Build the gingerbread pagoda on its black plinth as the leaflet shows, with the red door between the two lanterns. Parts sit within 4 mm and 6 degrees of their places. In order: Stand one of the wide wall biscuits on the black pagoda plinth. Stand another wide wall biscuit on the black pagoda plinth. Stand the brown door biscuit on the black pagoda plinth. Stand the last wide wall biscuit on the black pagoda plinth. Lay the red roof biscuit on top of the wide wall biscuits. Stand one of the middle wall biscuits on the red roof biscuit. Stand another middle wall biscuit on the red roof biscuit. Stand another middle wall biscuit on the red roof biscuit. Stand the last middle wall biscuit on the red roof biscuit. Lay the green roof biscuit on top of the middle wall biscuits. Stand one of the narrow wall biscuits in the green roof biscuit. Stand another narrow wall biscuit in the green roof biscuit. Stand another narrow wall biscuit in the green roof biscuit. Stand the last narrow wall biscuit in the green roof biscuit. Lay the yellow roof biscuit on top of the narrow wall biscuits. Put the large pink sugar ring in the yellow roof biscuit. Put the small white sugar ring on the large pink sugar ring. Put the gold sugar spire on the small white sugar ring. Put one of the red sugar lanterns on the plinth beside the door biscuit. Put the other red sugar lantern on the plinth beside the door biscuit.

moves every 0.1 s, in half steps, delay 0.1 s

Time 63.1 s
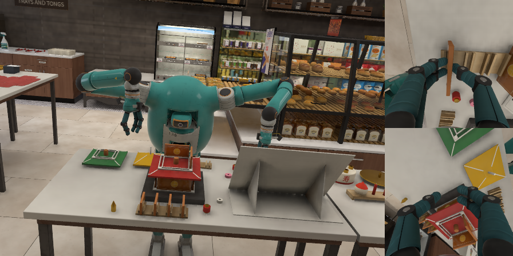C519 R447612571499600501547500588031t500476645i512523646m488524646e388573611 L605650611501600499502499400005t500512646i512490648m488490647e636568674

Lt500488494i500509496m500509496
Lt500486493i500510495m500510495
L500500500
L500494500t500487494
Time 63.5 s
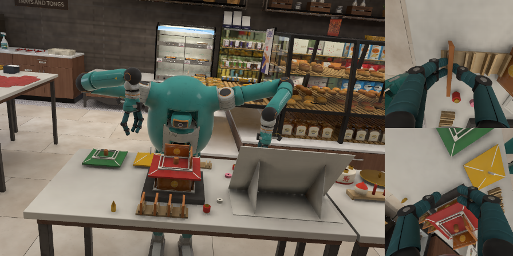C519 R447612571499600501547500588031t500476645i512523646m488524646e388573611 L605651611501600499502499400003t500512645i512492647m488491646e636568674

L500484500m500509496
L500464500i500510496
L500452500
L500466500
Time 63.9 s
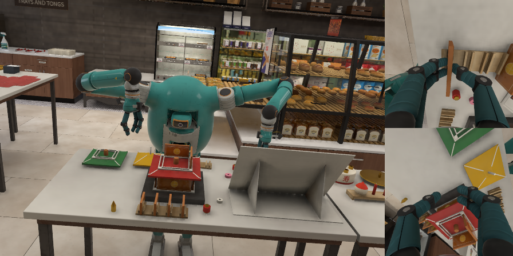C519 R447612571499600501547500588031t500476645i512523646m488524646e388573611 L605645611501600499502499400003t500511645i512491647m488491646e635566676

hold
hold
hold
L479472494502510498500
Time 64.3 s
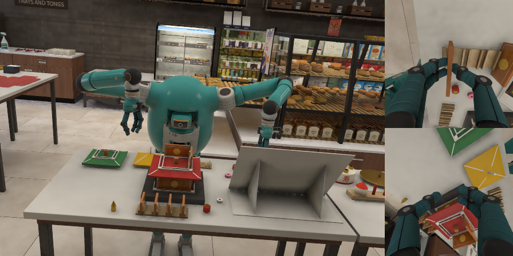C519 R447612571499600501547500588031t500476645i512523646m488524646e388573611 L605642611501600499502499400003t500511645i512491647m488491646e635566677

L455444489502520498500
L421438480500526500500
L397444475500530500500
L384450470500532498500e483520383
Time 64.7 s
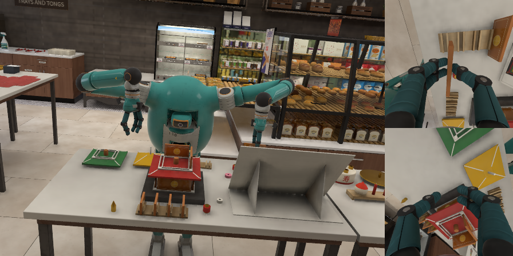C519 R447612571499600501547500588031t500476645i512523646m488524646e388573611 L589630606501600499484500401003t500511645i512491647m488491646e635570664

L380456469500534498500e468512371
L378458467500536498500e451506366
L378462467502536500500
L379464463500538500500
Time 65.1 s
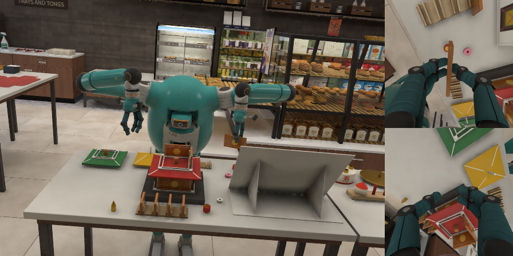C519 R447612571499600501547500588031t500476645i512523646m488524646e388572611 L562621599502600499459500409003t500511645i512491647m488491646e625572635

L381464456500540500500
L382464450500540500500e399490400
L382462446498542500500e392484415
L385462444498542500500e390466435
